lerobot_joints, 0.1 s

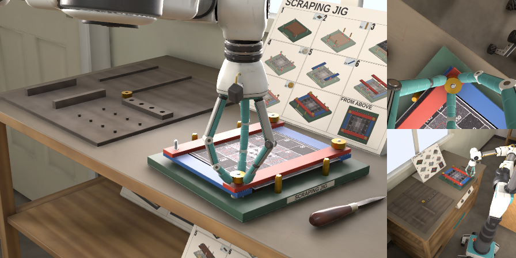R joints 71 106 -82 127 87 -77 -59, 319 -553 61, 0 0 -100, 17 98 0, 21, tips 0 -15 199, 17 8 200, -15 8 198. Torso joints 369. Base. Camera -529 -984 508, 79 49 -36, 52 -85 0
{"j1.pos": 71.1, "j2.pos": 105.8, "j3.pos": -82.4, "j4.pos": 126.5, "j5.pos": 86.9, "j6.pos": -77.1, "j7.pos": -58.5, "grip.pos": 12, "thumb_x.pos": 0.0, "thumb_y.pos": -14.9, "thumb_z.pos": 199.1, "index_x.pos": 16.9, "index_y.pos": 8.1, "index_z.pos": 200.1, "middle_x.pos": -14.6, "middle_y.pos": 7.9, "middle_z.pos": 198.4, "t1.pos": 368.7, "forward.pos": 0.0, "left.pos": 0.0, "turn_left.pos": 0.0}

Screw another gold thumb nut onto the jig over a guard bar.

{"j1.pos": 71.2, "j2.pos": 105.8, "j3.pos": -82.3, "j4.pos": 126.7, "j5.pos": 87.0, "j6.pos": -77.2, "j7.pos": -19.3, "grip.pos": 3, "thumb_x.pos": 0.0, "thumb_y.pos": 0.2, "thumb_z.pos": 194.3, "index_x.pos": -4.7, "index_y.pos": -3.0, "index_z.pos": 191.8, "middle_x.pos": -1.4, "middle_y.pos": 2.0, "middle_z.pos": 193.6, "t1.pos": 368.3, "forward.pos": -0.1, "left.pos": 0.2, "turn_left.pos": 0.0}
